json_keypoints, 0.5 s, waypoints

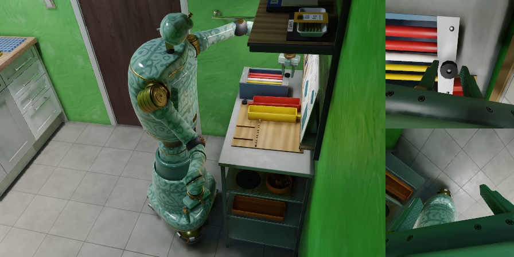R 322 -472 -3, 0 0 -100, -50 -86 0, 110. L 563 468 142, -1 0 -100, 99 -11 -1, 42. Base. Camera 712 -1288 1255, -31 69 -65, 94 33 -10
{"right": {"points": [321.6, -472.4, 116.8, 354.3, -415.9, -3.0, 289.0, -528.3, -3.3]}, "left": {"points": [564.1, 468.2, 262.5, 594.1, 465.0, 142.3, 532.8, 471.6, 142.6]}, "base": [0.0, 0.0, 0.000]}

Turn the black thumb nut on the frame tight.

{"right": {"points": [321.6, -472.7, 116.6, 353.8, -416.3, -3.3, 289.4, -529.2, -3.4]}, "left": {"points": [563.8, 468.1, 261.8, 576.6, 450.3, 141.7, 549.7, 485.9, 141.8]}, "base": [0.0, -0.1, 0.000]}
